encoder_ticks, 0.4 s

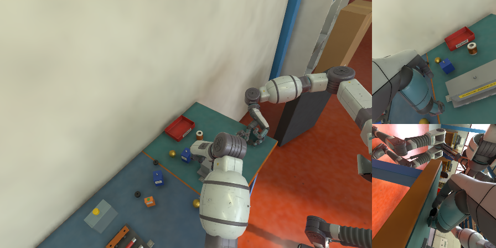R joints 115 74 -89 103 -24 82 9, 597 -261 14, 23 88 -42, -97 26 1, 13, tips 22 35 153, 23 81 155, 9 56 79. L joints 122 35 -66 112 61 -95 59, 749 30 152, 0 1 -100, -99 17 0, 48, tips 22 -11 153, 22 -104 155, 8 -54 93. Torso joints 273. Base. Camera 555 453 923, 35 -57 -74, -90 -42 -10
3361,2890,1033,3224,1775,2986,2154,13,22,35,153,23,81,155,9,56,79,3431,2447,1302,3321,2737,971,2720,48,22,-11,153,22,-104,155,8,-54,93,273,0,0,2048

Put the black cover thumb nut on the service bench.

3361,2890,1033,3224,1774,2986,2155,15,21,34,153,23,82,155,9,56,79,3431,2447,1302,3321,2737,971,2720,48,21,-10,153,22,-104,155,8,-54,94,273,0,0,2048
